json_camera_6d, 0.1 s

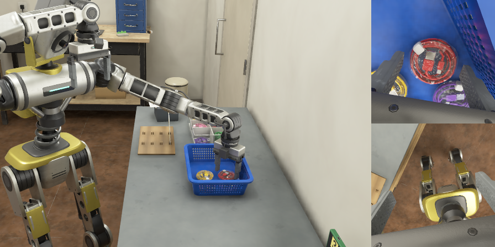R -297 -138 1219, -3 91 41, -69 28 -67, 110. L 159 186 1493, -4 91 41, 77 29 -57, 77. Base. Camera 805, 4 -91 -41
{"right": {"position": [-0.297, -0.138, 1.219], "rotation": [0.723, 0.307, -0.620, -0.690, 0.275, -0.669], "gripper": 0.110}, "left": {"position": [0.159, 0.186, 1.493], "rotation": [0.633, -0.294, 0.716, 0.773, 0.287, -0.566], "gripper": 0.077}, "base": [0.000, 0.000, 0.000]}

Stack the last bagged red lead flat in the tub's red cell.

{"right": {"position": [-0.297, -0.138, 1.219], "rotation": [0.723, 0.307, -0.620, -0.690, 0.275, -0.669], "gripper": 0.110}, "left": {"position": [0.159, 0.197, 1.499], "rotation": [0.633, -0.294, 0.716, 0.773, 0.286, -0.566], "gripper": 0.078}, "base": [0.000, 0.000, 0.000]}
